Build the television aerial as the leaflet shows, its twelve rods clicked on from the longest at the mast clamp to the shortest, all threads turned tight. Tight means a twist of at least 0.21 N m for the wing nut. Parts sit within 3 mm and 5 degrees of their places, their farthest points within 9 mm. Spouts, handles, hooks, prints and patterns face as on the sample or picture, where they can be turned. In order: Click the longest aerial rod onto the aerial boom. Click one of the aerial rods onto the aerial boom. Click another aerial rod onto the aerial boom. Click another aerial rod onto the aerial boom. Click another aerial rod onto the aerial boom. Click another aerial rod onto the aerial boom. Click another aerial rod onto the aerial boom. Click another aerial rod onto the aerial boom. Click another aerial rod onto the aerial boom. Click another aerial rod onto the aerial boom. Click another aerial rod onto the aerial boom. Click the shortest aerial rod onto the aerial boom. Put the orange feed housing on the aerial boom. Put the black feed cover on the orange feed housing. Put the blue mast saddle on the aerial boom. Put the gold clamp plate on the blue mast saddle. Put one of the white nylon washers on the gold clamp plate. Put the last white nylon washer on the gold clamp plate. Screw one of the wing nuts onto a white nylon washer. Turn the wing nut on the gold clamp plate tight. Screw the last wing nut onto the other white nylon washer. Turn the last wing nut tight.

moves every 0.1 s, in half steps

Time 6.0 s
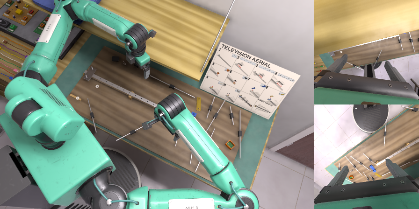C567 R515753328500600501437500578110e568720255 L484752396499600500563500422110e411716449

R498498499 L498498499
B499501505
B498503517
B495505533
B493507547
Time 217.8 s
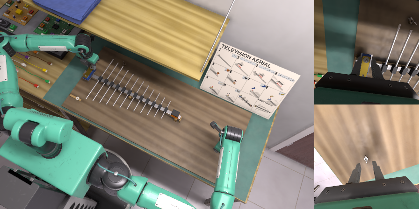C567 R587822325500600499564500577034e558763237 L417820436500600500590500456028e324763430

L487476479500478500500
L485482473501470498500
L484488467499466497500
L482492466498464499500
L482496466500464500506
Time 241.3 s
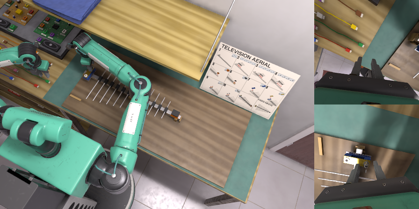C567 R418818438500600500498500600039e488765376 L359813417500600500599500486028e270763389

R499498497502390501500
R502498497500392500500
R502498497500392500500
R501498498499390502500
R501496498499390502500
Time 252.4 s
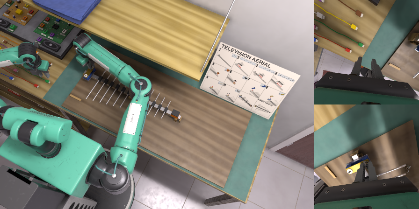C567 R418818437500600500575500566011e488766376 L359813417500600500599500486028e270763389

R500498500500610500500
R501498498501610498500
R501498498501610498500
R501498498501610498500
R501498498499610497500
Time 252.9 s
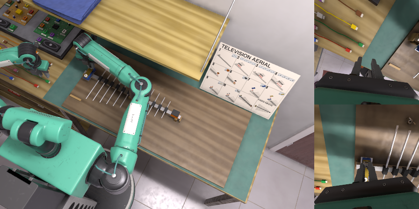C567 R418818437499600500596501472011e488766376 L359813417500600500599500486028e270763389

R501498498499610497500e493510500
R501498498501608498500
R501498498501610498500
R503498499501610498500
R503498499498610499500
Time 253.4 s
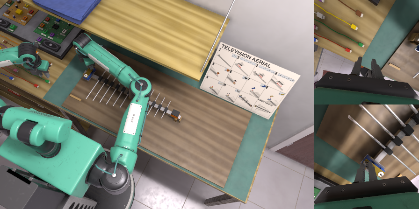C567 R417818437500600500528500404011e488768376 L359813417500600500599500486028e270763389

R504498498498610499500
R502498497499602497500
R502498497501564498500
R502498497501524498500
hold
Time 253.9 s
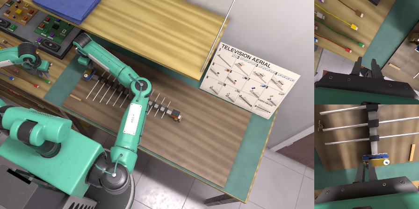C567 R418818437500600500460500408011e488768376 L359813417500600500599500486028e270763389

hold
R502498497498500499529
hold
hold
hold
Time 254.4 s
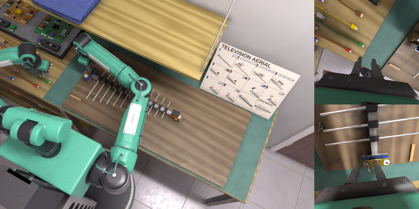C567 R418818437500600499460500408040e487768376 L359813417500600500599500486028e270763389

R499498497502492501500
R499498497502454501500
R501498498500414500500
R501498498500392500500
R501498498500388500500
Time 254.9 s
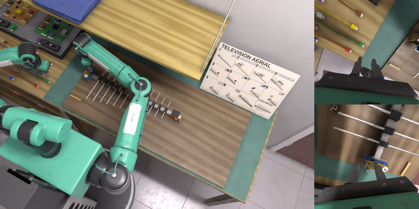C567 R418818438500600500512500401040e487768376 L359813417500600500599500486028e270763389

R501496496500388500500
R501496496499388502500
R502498497501388503500
R501498498501388503500
R501498498502388501500
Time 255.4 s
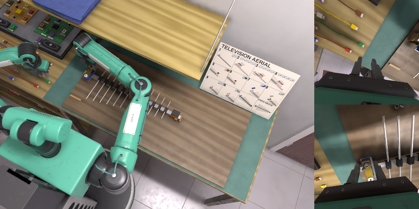C567 R418818437500600500591500459040e488766376 L359813417500600500599500486028e270763389

R499498497500388500500
R499498497500388500500
R499498497500388500500
R502498497501388503500
R502498497501388503500
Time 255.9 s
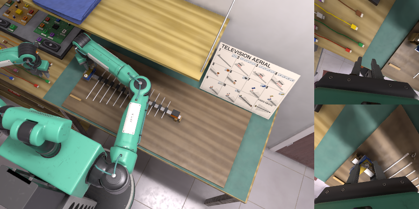C567 R418818437500600500582500557040e488765376 L359813417500600500599500486028e270763389

R502498497500388500500
R499498497500388500500
R499498497499388502500
R501498498499388502500
R502498497502388501500
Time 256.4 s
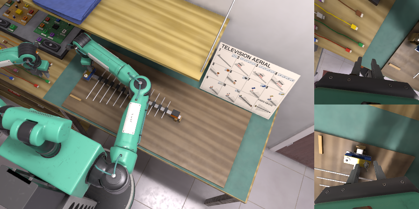C567 R418818437500600499494501600040e487765376 L359813417500600500599500486028e270763389

R502496497502388501500
R501496498500388500500
R501498498500388500500
R499498497499388502500
R502498497499390502500
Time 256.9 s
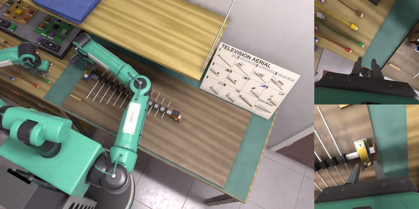C567 R418818437500600500411500546040e488764376 L359813417500600500599500486028e270763389

R501498498502388501500
R499498497502388501500
R499498497500388500500
R501498496500396500500
R502498497500434500500
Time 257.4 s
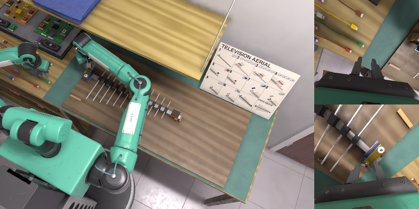C567 R418818437500600500414500449040e488764376 L359813417500600500599500486028e270763389

R502498497500476500500
R501498498500496500500
R499498497500500500460
hold
hold
